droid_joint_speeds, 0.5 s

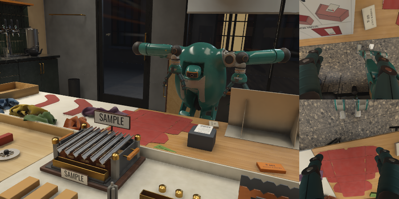R joints 103 45 -71 116 96 -90 4, 370 -32 191, 0 0 -100, 0 100 0, 126, tips 0 -75 146, 12 74 147, -12 74 147. L joints 17 100 2 131 -81 86 -45, 317 366 175, 0 0 -100, 0 -100 0, 126, tips 0 75 145, 12 -74 147, -12 -74 147. Torso joints 457. Base. Camera 1822 656 530, -83 -50 -26, -52 85 4

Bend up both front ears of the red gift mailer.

[0.00, 0.00, 0.00, -0.01, 0.00, 0.00, -0.01, 0.00, 0.000, 0.000, 0.000, 0.000, 0.000, 0.000, 0.000, 0.000, 0.000, 0.04, 0.00, -0.04, 0.00, 0.00, 0.00, 0.00, 0.00, 0.000, 0.000, 0.000, 0.000, 0.000, 0.000, 0.000, 0.000, 0.000, 0.000, 0.037, -0.153, 0.230]
